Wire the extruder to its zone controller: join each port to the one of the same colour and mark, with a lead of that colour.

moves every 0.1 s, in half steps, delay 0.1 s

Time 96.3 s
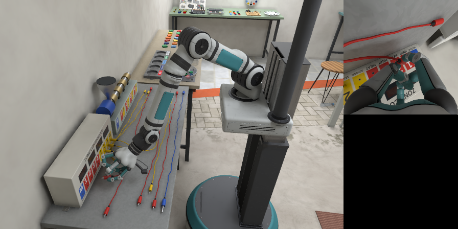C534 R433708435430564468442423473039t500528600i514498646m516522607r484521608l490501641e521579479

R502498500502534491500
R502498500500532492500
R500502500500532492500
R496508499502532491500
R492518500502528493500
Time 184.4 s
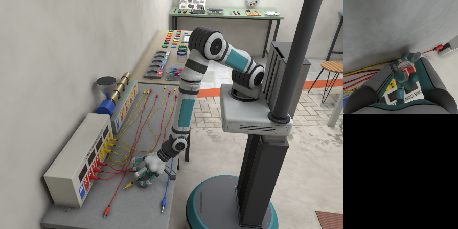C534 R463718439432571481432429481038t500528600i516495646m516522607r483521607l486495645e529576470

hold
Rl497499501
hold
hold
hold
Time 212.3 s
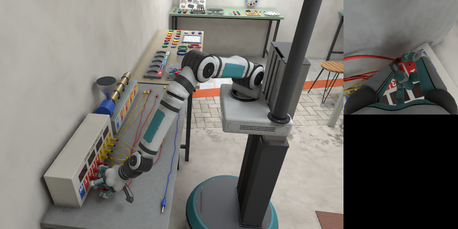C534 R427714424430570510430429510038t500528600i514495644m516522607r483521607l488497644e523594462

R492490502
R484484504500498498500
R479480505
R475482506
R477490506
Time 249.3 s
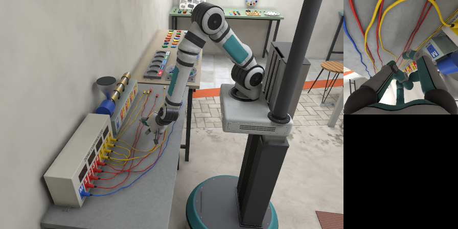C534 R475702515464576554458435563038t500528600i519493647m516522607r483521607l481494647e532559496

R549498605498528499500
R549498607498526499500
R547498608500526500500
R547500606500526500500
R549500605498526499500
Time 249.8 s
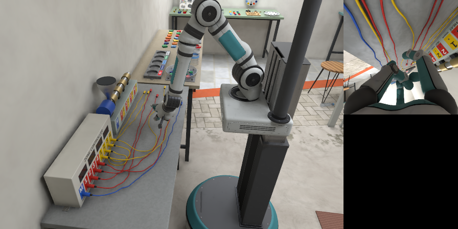C534 R488702544479577560475437573038t500528600i519493647m516522607r483521607l481494647e532557512

R547498606498526499500
R549498605500526500500
R549500605500526500500
R546500604498524500500
R543498601498524500500
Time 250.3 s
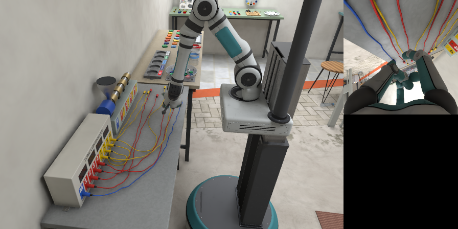C534 R501703574494579561493439579038t500528600i519493647m516522607r483521607l481494647e535556530

R540498587500522500500
R535500574500518500500
R527500559500514500500
R522498546500512500500
R516498531500508500500
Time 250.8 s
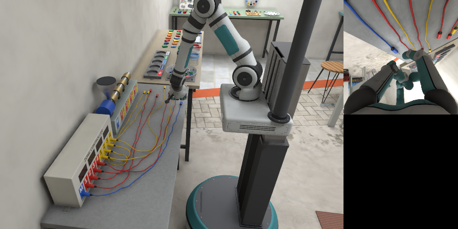C534 R510703595505580560507440580038t500528600i519493647m516522607r483521607l481494647e538557542

R511498518500504500500
hold
hold
R500498500
hold
hold
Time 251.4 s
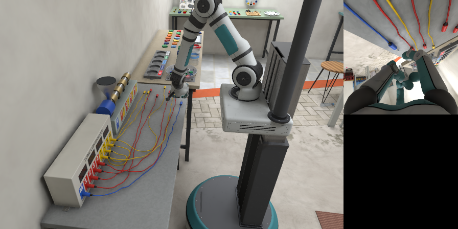C534 R512703598507580560509440579038t500528600i519493647m516522607r483521607l481494647e539557543

hold
hold
hold
R501498498
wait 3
R505506503502502500500
R507516504506504499500
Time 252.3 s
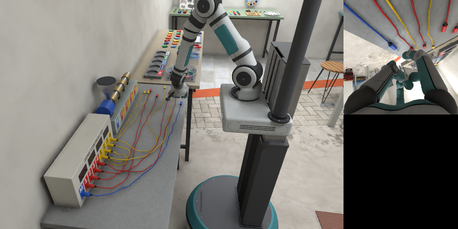C534 R512703598507580560509440579038t500528600i519493647m516522607r483521607l481494647e538558543

R508532506510506498500
R511544510512506499500
R513548509514508499500
R513548509512508499500
R510540506508504498500
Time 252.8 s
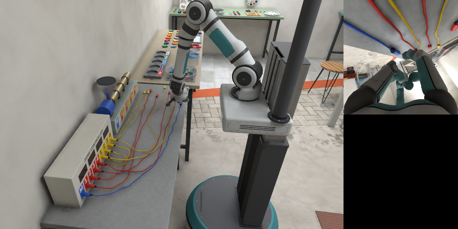C534 R514713601512573567513432572038t500528600i519493647m516522607r483521607l481494647e526570548

R505526503506502499500
R504514501
R502508500
Ri501498500l500498500
Ri502495501l499496501
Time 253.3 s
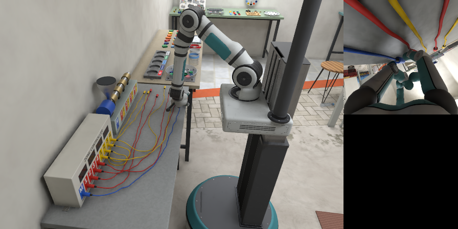C534 R515719601514570570514429569038t500528600i519496646m516522607r483521607l481496646e523575549

Ri503493501l499493501
Ri503491502l499491502
Ri489497500l512497499
Ri484502495l516501494
Ri486502494l514502494
Ri492498496l507499497
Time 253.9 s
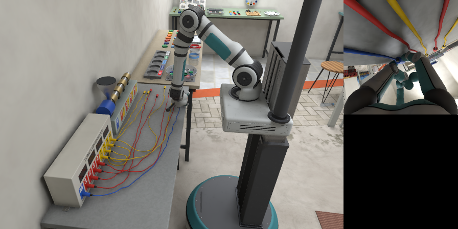C534 R515719601514570570514429569038t500528600i514497646m516522607r483521607l487497646e523575549

Rl508497497
Ri493496497l507497497
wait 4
Ri482505489l518505489
Ri481505488l519506487
hold
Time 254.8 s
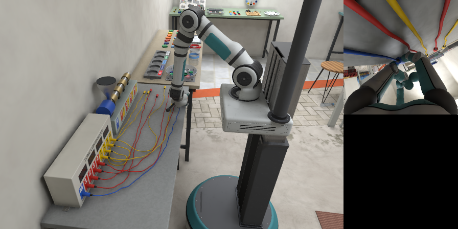C534 R515719601514571569514429569038t500528600i514499645m516522607r483521607l487499645e523575549

Ri482502489l518502488
hold
Rl518500489
hold
hold
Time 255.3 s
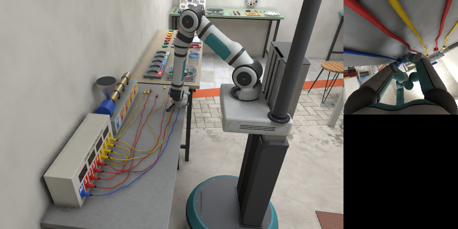C534 R515719601514571569514429569038t500528600i514499645m516522607r483521607l488500644e523575549

hold
R492486502
R480472503500498500500
R460454506500488500500
R442442508500476500500
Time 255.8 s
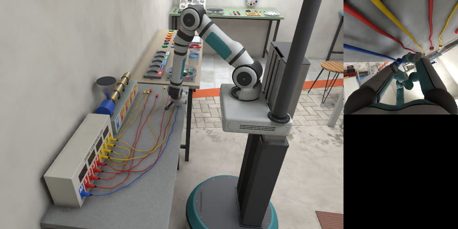C534 R510713602511571570511429570038t500528600i514499645m516522607r483521607l488499644e525571547

R440448509498466500500
R445462510498458500500
R449472509498454500500
R449480509498454500500
R449486509498456500500
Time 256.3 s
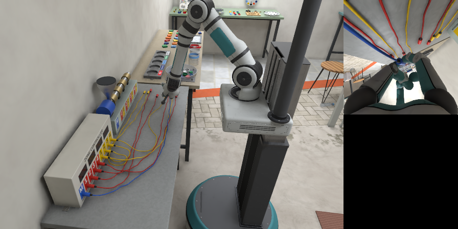C534 R493704604484572568483431570038t500528600i514499645m516522607r483521607l488499644e533563545

R447488509500456502500
R445492510500454502500
R445494510498454500500
R443494504498454500500
R445494493498454500500
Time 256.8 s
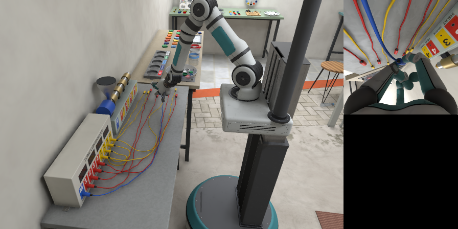C534 R476702606458572554455431557038t500528600i514499645m516522607r483521607l488499644e536563549

R447492470498454500500
R452488448498454500500
R456484420500456500500
R461482399500458500500
R470482386498462500500
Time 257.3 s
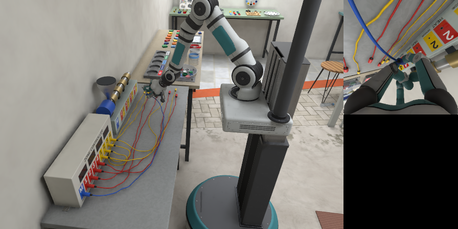C534 R463699588440573532435432534038t500528600i514499645m516522607r483521607l488499644e536560546

R478482384498468500500
R481484381498472500500
R481488381498474500500
R481494381498476500500
R481504381500476500500
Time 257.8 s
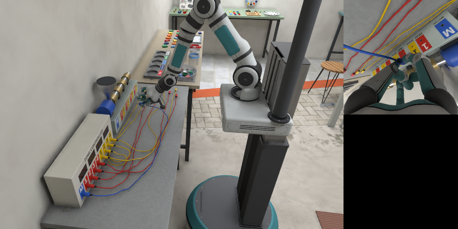C534 R457696555434574515428432516038t500528600i514499645m516522607r483521607l488499644e536556533

R478520388500482500500
R479536400498488500500
R477552423498492500500
R475560449
R474554471
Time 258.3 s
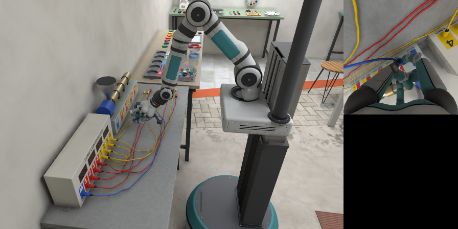C534 R450707531433574508427433508038t500528600i514499645m516522607r483521607l488499644e524564522

R478542485
R484528496
R492516500
R499506502
R500500502
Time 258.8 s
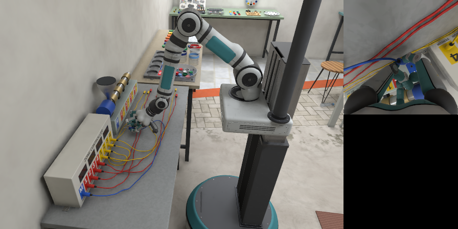C534 R446715528433574508427433508038t500528600i514499645m516522607r483521607l488499644e517571521

hold
hold
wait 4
R501498504
hold
R502498501
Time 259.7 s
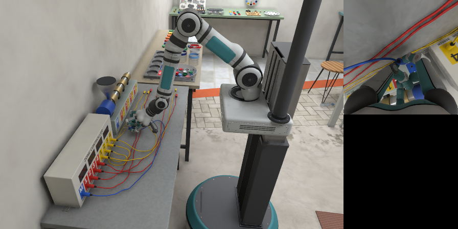C534 R445715529433574508427433508038t500528600i514499645m516522607r483521607l488499644e517571521

hold
hold
R499494502
R492490502500502500500
R484484504500504498500
R479480505
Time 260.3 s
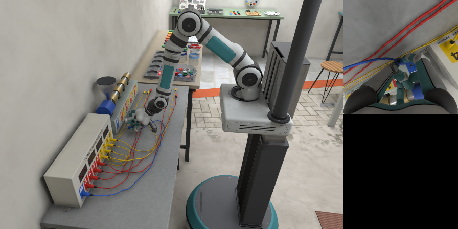C534 R443713529433574509426433510038t500528600i514499645m516522607r483521607l488499644e518570521

R477486506500502498500
R477492506
R482496502
R488498503
R492498502
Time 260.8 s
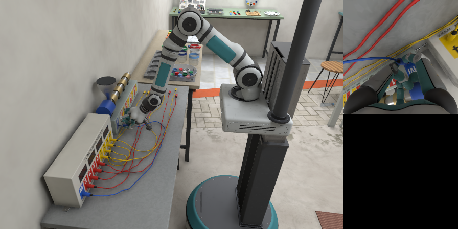C534 R437711530434575509426434510038t500528600i514499645m516522607r483521607l488499644e518570521

R493498504
R495498503
R497498503
hold
hold
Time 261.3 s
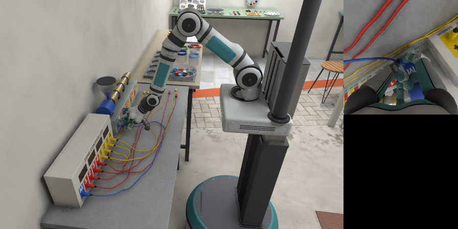C534 R436711530434575509426434510038t500528600i514499645m516522607r483521607l488500644e518571521

hold
R499496502
R494496501
R490496502
R486496503
R483496504
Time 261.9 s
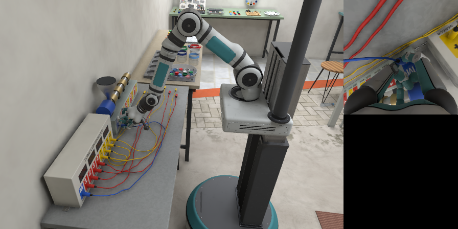C534 R434711530435575509425434510038t500528600i514497645m516522607r483521607l488498644e517571521

R481496505
R484498504
R486496503
hold
hold
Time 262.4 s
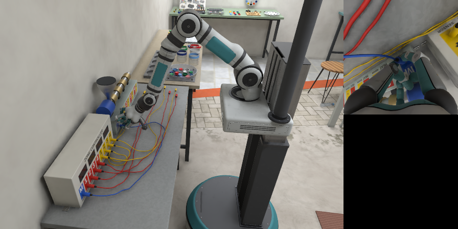C534 R432711530435575509425434510038t500528600i514495646m516522607r483521607l488496644e517572521

Ri499500497l501500497
Ri510497500l490497500
hold
Ri510498499l490498499
Ri505499501l492498501
Ri500500501l497499502
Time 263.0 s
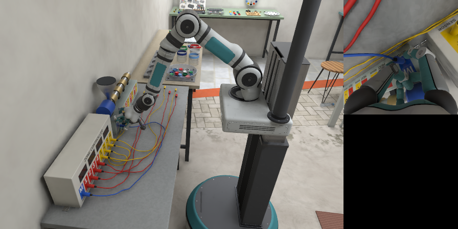C534 R430711531434575509426434510038t500528600i524492644m516522607r483521607l478493643e517572521

Ri498501502l500500503
Ri497501501l502500502
Rl503501501
hold
hold
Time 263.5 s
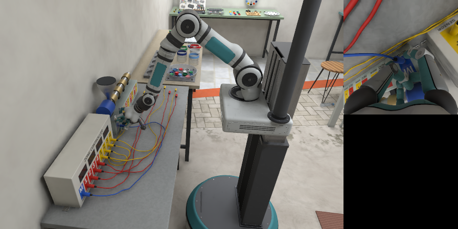C534 R431711531434575509426434510038t500528600i522493646m516522607r483521607l478493647e517572521

R508498500500500502500
R516498500501500504500
R524500498501498506500
R528500495500498508500
R524500496
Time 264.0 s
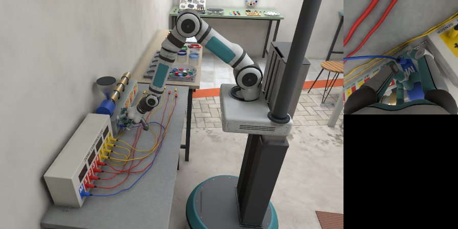C534 R434711530432573509428431509038t500528600i522493646m516522607r483521607l479493647e517572521

R516500498501500504500
hold
hold
R502498501
hold
Ri490503500l510503500
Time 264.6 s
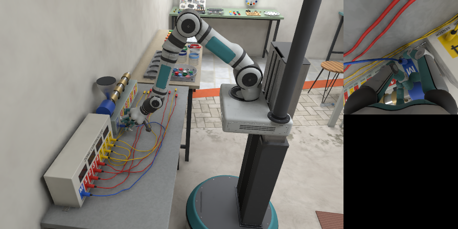C534 R437711529430571509430429509038t500528600i522493646m516522607r483521607l479493647e517572521

hold
Ri490503500l510503500
Ri488504497l511504497
Rl509503497
Ri491503496l513504494
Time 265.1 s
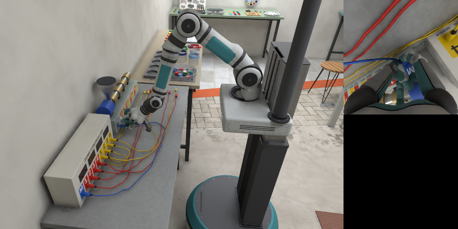C534 R437711529430571509430429509038t500528600i510497647m516522607r483521607l490497647e517572521

Ri486505493l517505491
Ri483505491l518505489
Ri482505489l520505486
Ri479505486l520504486
Ri479503486l521503486
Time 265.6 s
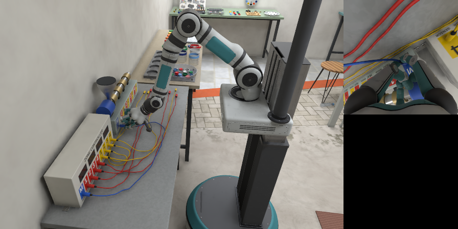C534 R437711529430571509430430509038t500528600i509499647m516522607r483521607l492499647e517572521

Ri479502486l521502486
hold
R497496503
R493496504
R486494503
R481494505
R473494507
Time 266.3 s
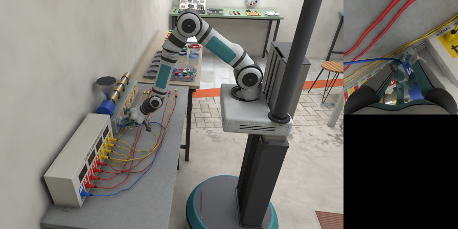C534 R436711529431571509429430509038t500528600i509494647m516522607r483521607l492495647e517572521

R467492506
R463492507i491510494l507509494
R461496508i487517489l510516491
R460498506i486519489l513520488
Rl515521486
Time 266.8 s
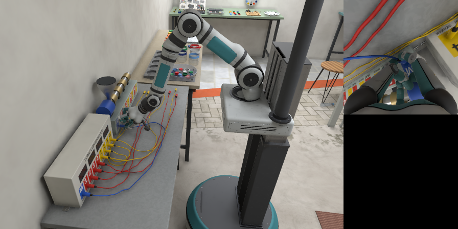C534 R434710530431572509428431509038t500528600i509493647m516522607r483521607l491494646e517572521

Rl515520486
Rl513519488
R473490507
R473490507
R479490505
R486490503
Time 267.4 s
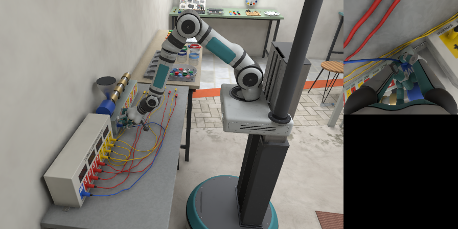C534 R434711530432572509428431509038t500528600i509497646m516522607r483521607l491498645e516573521

R497490503
R504490501
R506490501i486510490l507496498
R506492501i486510489l510489498
Ri487510489l513488497
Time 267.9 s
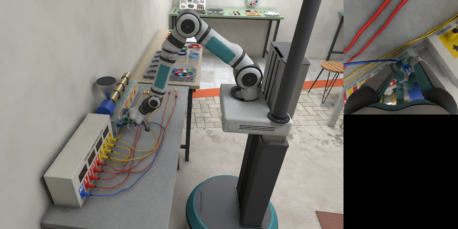C534 R435711529430571509430430509038t500528600i508505645m516522607r483521607l491501646e517572521

Ri488510489l517489493
Ri493506493l518491491
Rl517494489
Rl513496490
Ri499501500l509499493
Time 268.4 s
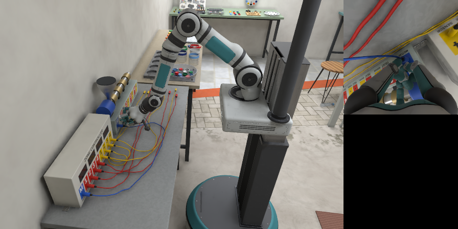C534 R435710531430570510430429509038t500528600i496515634m516522607r483521607l499495643e517572521

Rl506502494
Rl503505495
Rl501507496
Rl500508498
Rl499508500
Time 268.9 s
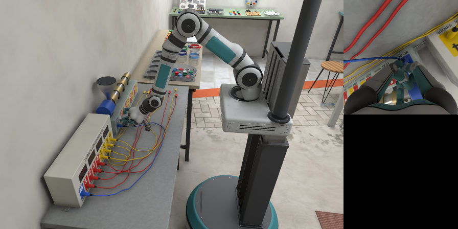C534 R436711530430571509430429509038t500528600i496515634m516522607r483521607l496500642e517572521

R502498501l500507502
Rl503502501
Rl502496502
Rl501495500
Rl501491499
Ri501495501l495492502
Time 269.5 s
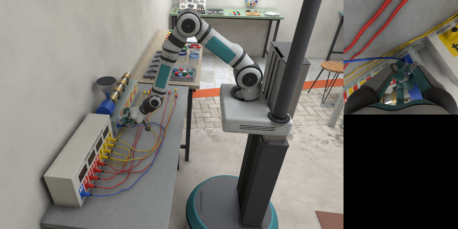C534 R436711530430571509430429509038t500528600i496516634m516522607r483521607l496502644e517572521

Ri507483506l491495501
Ri508484506l489500501
Ri510488507l489502501
Ri513492507l490499502
Ri515493507l494497502
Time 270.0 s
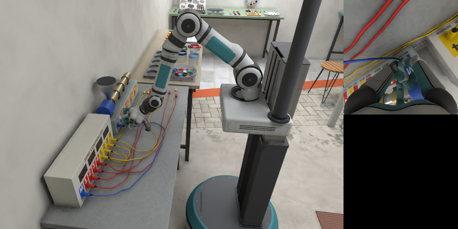C534 R436711530430571509430429509038t500528600i502500639m516522607r483521607l484499646e517572521

Ri515493507l498497501
R500500500i517492508
Ri519491509
Ri521491510
Ri521492510
Ri521493509
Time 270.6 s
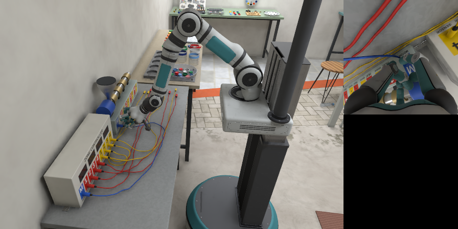C534 R436710530430571509430429509038t500528600i515493646m516522607r483521607l481495647e517572521

Ri506500501l500499500
Ri496503498
Ri493503497
R504496501
R515488501i496501499
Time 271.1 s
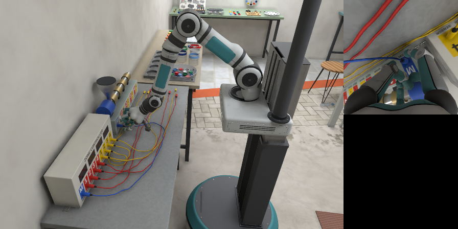C534 R436711530430571509430429509038t500528600i522493648m516522607r483521607l481494647e517571521

R527478508500504500500
R543466524500514500500
R554462544500524498500
R549472564499534496500
R536484580499542496500
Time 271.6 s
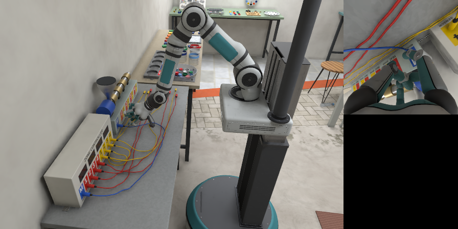C534 R446704537432571518431430518038t500528600i519493647m516522607r483521607l481494647e525563522

R527494584499544496500
R525496584499544496500
R525496586499542496500
R525496586497542497500
R523498585498544499500
